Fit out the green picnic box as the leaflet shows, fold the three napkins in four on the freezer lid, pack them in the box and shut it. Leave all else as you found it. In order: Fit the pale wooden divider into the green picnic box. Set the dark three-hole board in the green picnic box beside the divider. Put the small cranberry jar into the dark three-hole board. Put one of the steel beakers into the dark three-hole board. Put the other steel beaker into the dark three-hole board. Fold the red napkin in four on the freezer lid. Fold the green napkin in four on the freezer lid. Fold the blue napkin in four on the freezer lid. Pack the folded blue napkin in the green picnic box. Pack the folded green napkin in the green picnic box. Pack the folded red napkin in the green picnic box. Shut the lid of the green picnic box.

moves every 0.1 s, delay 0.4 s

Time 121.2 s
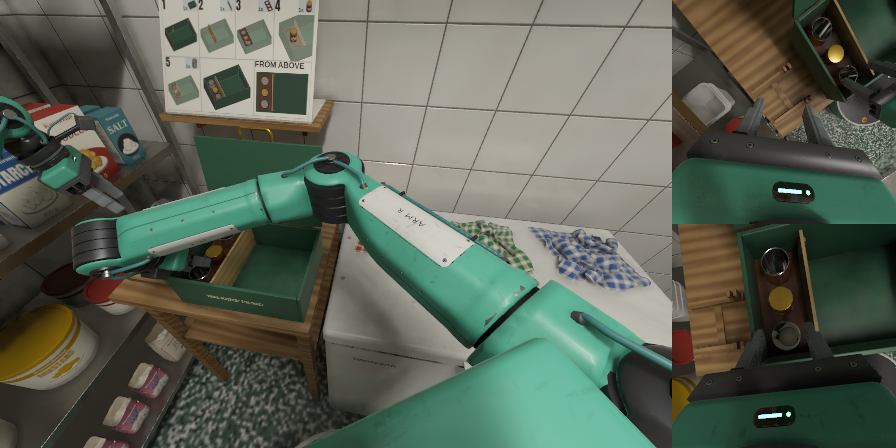C542 R418616346509584554599500484057e503557339 L373588366528594520559500419056e360563266 E480543

R536481500497486500500 L506501490499501503500
R535482499497485500496 L505501490498501503496
R534482498497485500500 L503502490498502503500
R533482498497486499496 L503502490498502502496
R533482499497486499500 L504502490498501502500
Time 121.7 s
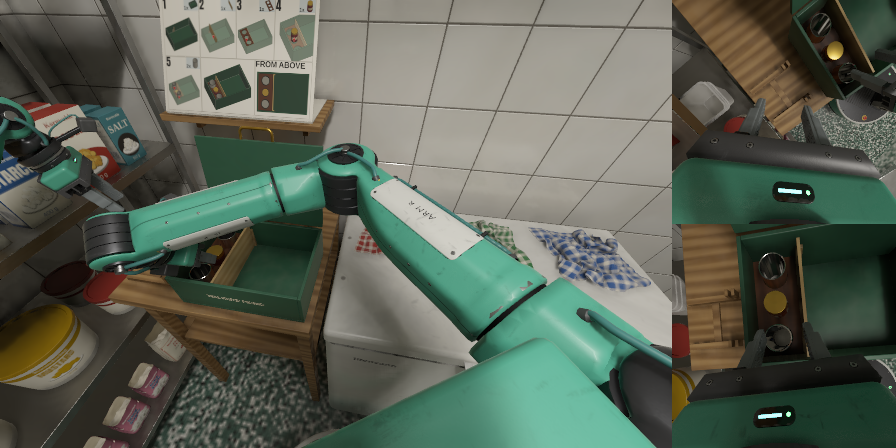C542 R423613346506584553600500490053e511555344 L374589365528594519558500419052e359563265 E480543

R532484499497485500496 L505502490499501503496
R522491500497485499500 L509502487499502502500
R510498501498484498496 L514502485499502501496
R504502501499482498500 L515503484499502501500
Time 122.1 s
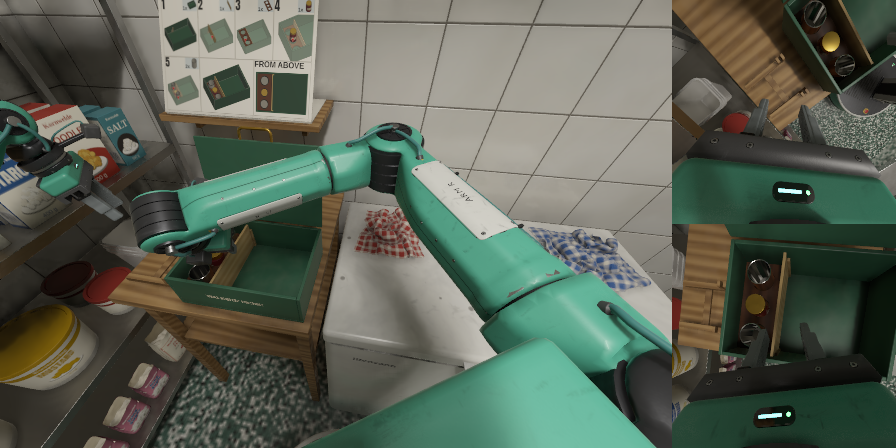C542 R439604346493587549599500516045e529550353 L375590360524596516556500417044e357564263 E480543

R504502501499482499500 L515503483499503501500
R505502501499483499500 L516503483499503501500
R505502502500483499500e517502502 L517502484499502501500
R505503501500482499500e515502501 L516502484500502501500
